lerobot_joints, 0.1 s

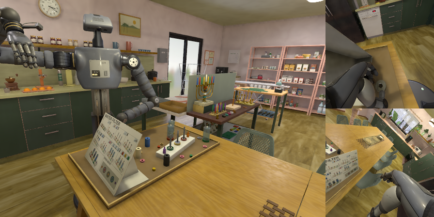R joints 103 76 -68 117 100 -83 14, 446 -297 1325, 0 0 -100, 87 50 0, 96, tips 15 -12 123, 21 106 124, 4 106 125, -13 107 122, -28 104 102. L joints 5 32 -64 107 36 -45 10, 223 -10 795, -36 -17 -92, -59 80 9, 28, tips 16 -17 107, 16 -77 107, 6 -44 74, -10 -40 66, -21 -39 59. Torso joints 838. Base. Camera 1365 -48 1361, -89 36 -27, 37 93 3
{"right_j1.pos": 102.7, "right_j2.pos": 76.3, "right_j3.pos": -68.3, "right_j4.pos": 116.6, "right_j5.pos": 100.0, "right_j6.pos": -82.9, "right_j7.pos": 13.9, "right_grip.pos": 100, "right_thumb_x.pos": 15.0, "right_thumb_y.pos": -12.0, "right_thumb_z.pos": 123.1, "right_index_x.pos": 21.1, "right_index_y.pos": 105.6, "right_index_z.pos": 124.2, "right_middle_x.pos": 4.0, "right_middle_y.pos": 106.3, "right_middle_z.pos": 125.3, "right_ring_x.pos": -12.5, "right_ring_y.pos": 106.7, "right_ring_z.pos": 121.6, "right_little_x.pos": -28.1, "right_little_y.pos": 104.4, "right_little_z.pos": 102.2, "left_j1.pos": 4.8, "left_j2.pos": 31.6, "left_j3.pos": -63.7, "left_j4.pos": 106.6, "left_j5.pos": 35.8, "left_j6.pos": -45.2, "left_j7.pos": 10.0, "left_grip.pos": 30, "left_thumb_x.pos": 16.2, "left_thumb_y.pos": -16.8, "left_thumb_z.pos": 106.6, "left_index_x.pos": 16.2, "left_index_y.pos": -76.5, "left_index_z.pos": 107.5, "left_middle_x.pos": 6.2, "left_middle_y.pos": -43.8, "left_middle_z.pos": 74.2, "left_ring_x.pos": -10.0, "left_ring_y.pos": -40.3, "left_ring_z.pos": 65.8, "left_little_x.pos": -21.4, "left_little_y.pos": -38.7, "left_little_z.pos": 59.5, "t1.pos": 837.7, "forward.pos": 0.0, "left.pos": 0.0, "turn_left.pos": 0.0}

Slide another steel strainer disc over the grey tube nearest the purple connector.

{"right_j1.pos": 102.7, "right_j2.pos": 76.3, "right_j3.pos": -68.3, "right_j4.pos": 116.6, "right_j5.pos": 100.0, "right_j6.pos": -82.9, "right_j7.pos": 13.9, "right_grip.pos": 100, "right_thumb_x.pos": 14.9, "right_thumb_y.pos": -12.0, "right_thumb_z.pos": 123.1, "right_index_x.pos": 21.1, "right_index_y.pos": 105.6, "right_index_z.pos": 124.3, "right_middle_x.pos": 3.9, "right_middle_y.pos": 106.3, "right_middle_z.pos": 125.3, "right_ring_x.pos": -12.6, "right_ring_y.pos": 106.7, "right_ring_z.pos": 121.6, "right_little_x.pos": -28.2, "right_little_y.pos": 104.3, "right_little_z.pos": 102.2, "left_j1.pos": 4.9, "left_j2.pos": 31.5, "left_j3.pos": -63.9, "left_j4.pos": 105.8, "left_j5.pos": 36.2, "left_j6.pos": -44.5, "left_j7.pos": 9.5, "left_grip.pos": 30, "left_thumb_x.pos": 16.5, "left_thumb_y.pos": -17.0, "left_thumb_z.pos": 106.4, "left_index_x.pos": 16.3, "left_index_y.pos": -75.8, "left_index_z.pos": 107.5, "left_middle_x.pos": 6.2, "left_middle_y.pos": -43.8, "left_middle_z.pos": 74.3, "left_ring_x.pos": -10.0, "left_ring_y.pos": -40.4, "left_ring_z.pos": 65.9, "left_little_x.pos": -20.5, "left_little_y.pos": -38.9, "left_little_z.pos": 59.0, "t1.pos": 837.7, "forward.pos": 0.0, "left.pos": 0.0, "turn_left.pos": 0.0}
